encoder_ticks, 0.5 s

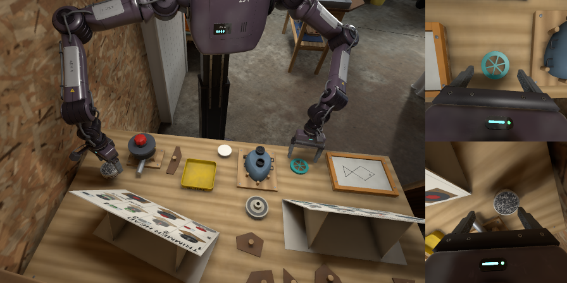R joints 34 83 -63 86 -59 -2 -45, 363 -523 95, 2 2 -100, -71 -70 -3, 97. L joints 25 58 -52 98 -49 -29 -102, 463 267 60, 29 -13 -95, -41 -91 0, 100. Torso joints 899. Base. Camera 950 -258 902, -60 15 -78, 21 98 3
2432,2996,1330,3025,1371,2022,1541,97,2327,2713,1459,3159,1491,1720,883,100,899,0,0,2048

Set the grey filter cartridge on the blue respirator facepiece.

2406,3007,1317,2996,1403,2031,1563,97,2328,2712,1459,3159,1490,1719,883,100,899,0,0,2048
